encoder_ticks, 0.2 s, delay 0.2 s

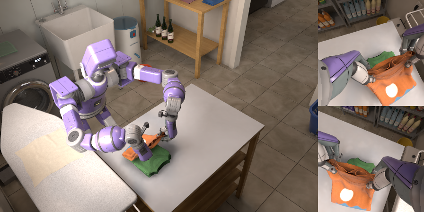R joints 116 25 -64 70 88 -101 53, 564 -71 965, -61 28 -74, 78 4 -62, 3, tips 14 34 126, 22 51 126, 1 52 126, -11 43 119. L joints 124 28 -78 75 97 -91 62, 557 49 964, -57 -34 -75, -78 -4 62, 1, tips 13 -35 125, 21 -49 125, 5 -52 127, -12 -43 120. Torso joints 336. Base. Camera 1317 -619 2102, -56 49 -67, 69 73 -3
3373,2335,1321,2847,3044,900,2646,3,14,34,126,22,51,126,1,52,126,-11,43,119,3457,2364,1157,2904,3152,1014,2757,1,13,-35,125,21,-49,125,5,-52,127,-12,-43,120,336,0,0,2048

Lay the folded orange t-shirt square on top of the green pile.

3365,2314,1315,2797,3038,906,2626,0,20,76,106,19,28,115,5,40,119,-12,44,119,3445,2339,1153,2843,3152,1008,2715,0,19,-74,105,19,-27,114,5,-39,119,-11,-42,119,336,0,0,2048
